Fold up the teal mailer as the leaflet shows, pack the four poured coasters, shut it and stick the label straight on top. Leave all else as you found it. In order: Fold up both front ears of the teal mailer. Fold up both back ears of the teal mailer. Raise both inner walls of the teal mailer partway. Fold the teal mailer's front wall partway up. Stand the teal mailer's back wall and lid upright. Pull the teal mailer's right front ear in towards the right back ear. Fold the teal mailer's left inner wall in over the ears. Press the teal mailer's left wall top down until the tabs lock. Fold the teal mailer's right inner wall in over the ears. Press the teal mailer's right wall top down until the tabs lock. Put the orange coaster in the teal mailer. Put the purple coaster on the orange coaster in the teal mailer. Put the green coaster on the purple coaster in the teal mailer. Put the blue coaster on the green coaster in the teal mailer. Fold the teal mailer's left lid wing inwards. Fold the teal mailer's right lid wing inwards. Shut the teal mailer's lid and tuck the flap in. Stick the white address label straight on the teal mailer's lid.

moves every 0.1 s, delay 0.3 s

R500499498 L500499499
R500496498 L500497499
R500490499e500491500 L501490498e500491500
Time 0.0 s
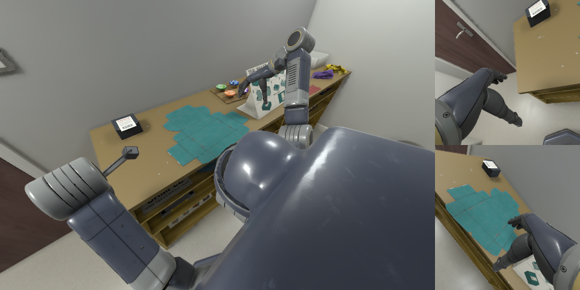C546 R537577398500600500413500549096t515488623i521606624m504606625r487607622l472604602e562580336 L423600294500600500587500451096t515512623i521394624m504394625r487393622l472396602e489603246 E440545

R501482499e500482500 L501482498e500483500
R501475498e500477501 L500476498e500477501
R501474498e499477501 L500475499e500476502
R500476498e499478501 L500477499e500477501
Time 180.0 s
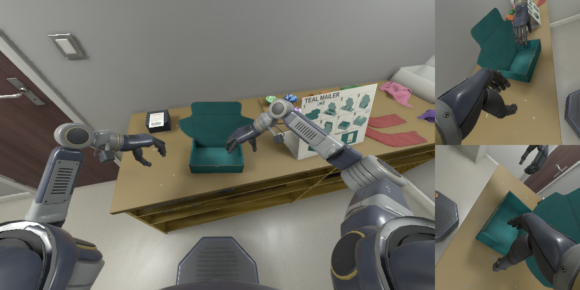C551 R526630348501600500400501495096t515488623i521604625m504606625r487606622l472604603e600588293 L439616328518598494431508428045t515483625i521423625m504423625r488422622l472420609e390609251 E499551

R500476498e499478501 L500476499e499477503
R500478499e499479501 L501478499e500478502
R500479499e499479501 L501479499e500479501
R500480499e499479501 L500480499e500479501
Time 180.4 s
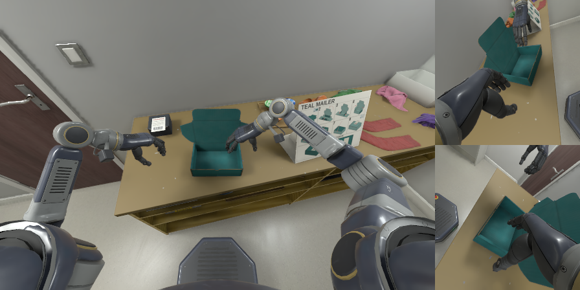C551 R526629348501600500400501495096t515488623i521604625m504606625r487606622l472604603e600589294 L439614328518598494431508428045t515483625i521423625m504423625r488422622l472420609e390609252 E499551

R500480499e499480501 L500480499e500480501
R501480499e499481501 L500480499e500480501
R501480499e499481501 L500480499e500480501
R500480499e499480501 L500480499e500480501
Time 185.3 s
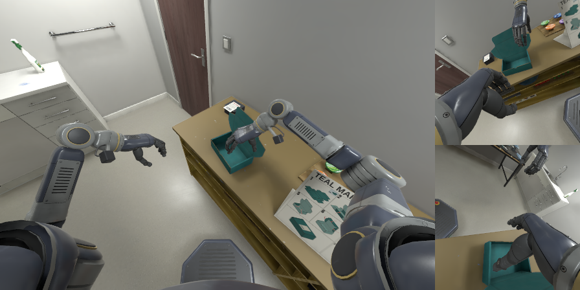C551 R525630348501600500400501495096t515488623i521604625m504606625r487606622l472604603e599588294 L439616328518598494430509429045t515483625i521423625m504423625r488423622l472420609e390608252 E499551

B497493509
hold
hold
hold
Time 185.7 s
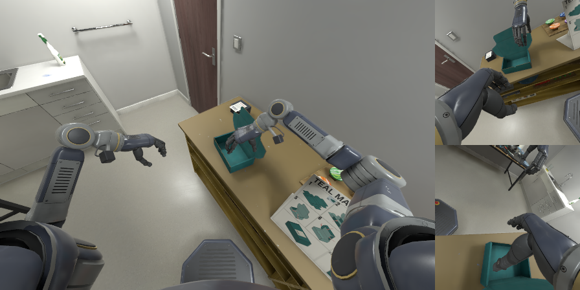C551 R525630348500600500400500495096t515488623i521604625m504606625r487606622l472604603e599588294 L439616328518598494430509429045t515483625i521423625m504423625r488422622l472420609e389608251 E499551

hold
hold
hold
hold
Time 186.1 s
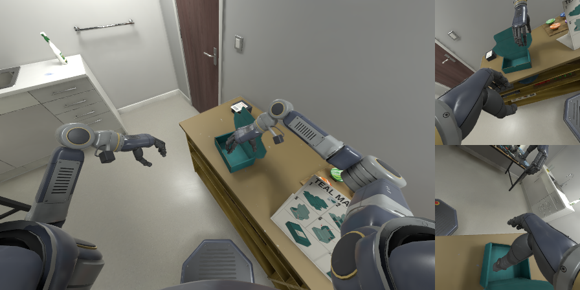C551 R526630348501600500400501495096t515488623i521604625m504606625r487606622l472604603e600588293 L440616328518598494430509429045t515483625i521423625m504423625r488423622l472420609e391608251 E499551

hold
hold
hold
hold
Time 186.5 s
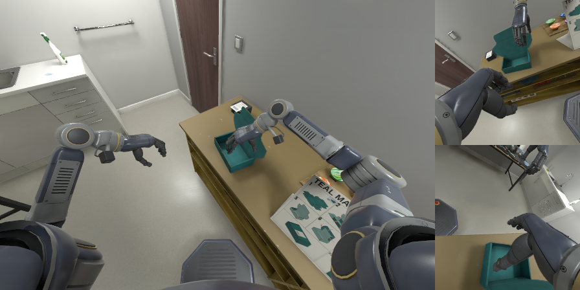C551 R526630348501600500400501495096t515488623i521604625m504606625r487606622l472604603e600588293 L439616328518598494430509429045t515483625i521423625m504423625r488422622l472420609e390608251 E499551

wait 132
R505502488500508500500
R510504478500515500500
R513504473500518500500
R513504473500518500500
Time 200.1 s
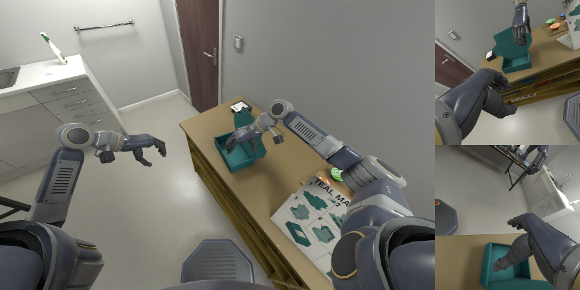C551 R527631346501600500400501500096t515488623i521604625m504606625r487606622l472604603e602589291 L440616328518598494430509429045t515483625i521423625m504423625r488423622l472420609e391608251 E499551

R512504474500518501500e517509465
R512504475500519501500
R513505475500519500500
R516505476500518500500
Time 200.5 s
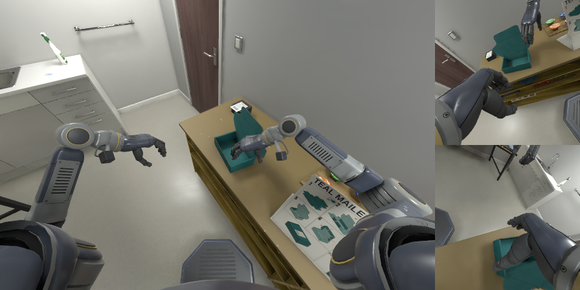C551 R531632337501600500403501524096t515488623i521604625m504606625r487606622l472604603e608593280 L439616328518598494430509429045t515483625i521423625m504423625r488423622l472420609e390608251 E499551

R526505479500516500500
R536506485500514500500e507503455
R544506498500508500500e507496467
R549505510500501500500
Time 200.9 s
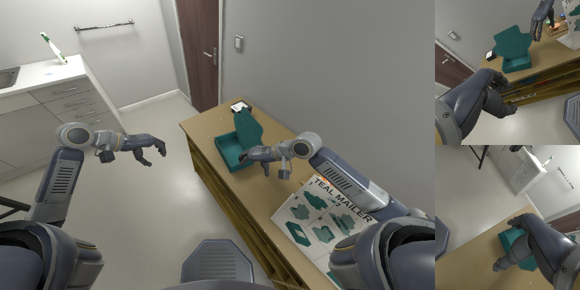C551 R540635326500600500415500552096t515488623i521604625m504606625r487606622l472604603e614598257 L439616328518598494430509429045t515483625i521423625m504423625r488422622l472420609e390608251 E499551

R551505517499497500500
R550505519499496500500
R549504519500496500500
R549504518501496499500e504491510
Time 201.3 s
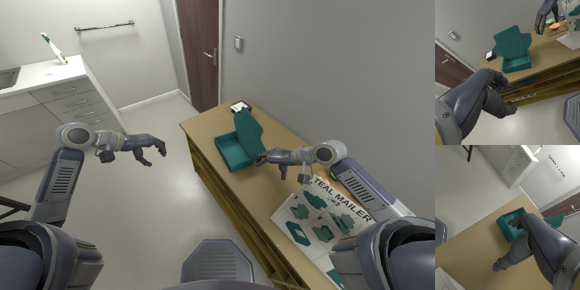C551 R557637328500600501418499557096t515488623i521604625m504606625r487606622l472604603e616597248 L439616328518598494430509429045t515483625i521423625m504423625r488423622l472420609e390608252 E499551

R549504518500495499500e504490514
R549504518500495499500e503490518
R548504518500496500500e502490520
R549506516500497500500e501490521
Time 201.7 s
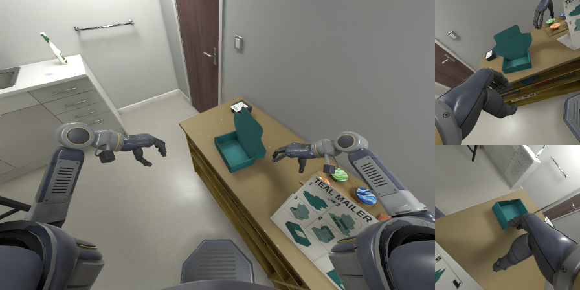C551 R579639336500600500415500552096t515488623i521604625m504606625r487606622l472604603e617594249 L439616328518598494430509429045t515483625i521423625m504423625r488422622l472420609e390608251 E499551

R549511509
R548517501501502499500
R544523491501506499500
R541528483500508499500
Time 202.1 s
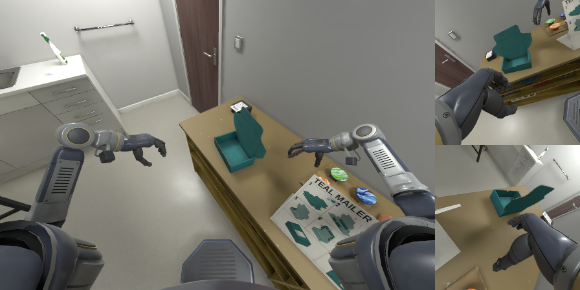C551 R603643344499600500412499547096t515488623i521604625m504606625r487606622l472604603e618590259 L439616328518598494430509429045t515483625i521423625m504423625r488423622l472420609e390608251 E499551

R538530478500509499500e499507489
R536531477500510499500e499507489
R536531476500510500500e497508492
R533529478500510500500e497507497
